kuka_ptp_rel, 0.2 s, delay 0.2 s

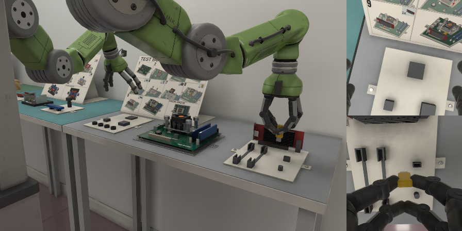R joints 18 -14 65 55 134 129 -155, 492 -328 984, 6 0 -100, 0 -100 0, 10, tips 18 -12 145, 18 14 146, -18 4 144, -18 -4 144. L joints 17 -4 36 86 145 114 -134, 565 334 1021, 42 8 -90, 18 -98 0, 126, tips 19 74 146, 18 -74 146, -18 -74 146, -18 74 146. Torso joints 840. Base. Camera -232 -488 1192, 79 56 -25, 58 -82 1

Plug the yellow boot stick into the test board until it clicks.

R: PTP_REL {A1 -7.92, A2 -2.80, A3 0.14, A4 3.38, A5 -1.23, A6 1.21, A7 6.99}
R: GRIP(0.0)
L: PTP_REL {A1 -0.05, A2 0.02, A3 -0.01, A4 -0.02, A5 -0.03, A6 0.00, A7 0.03}
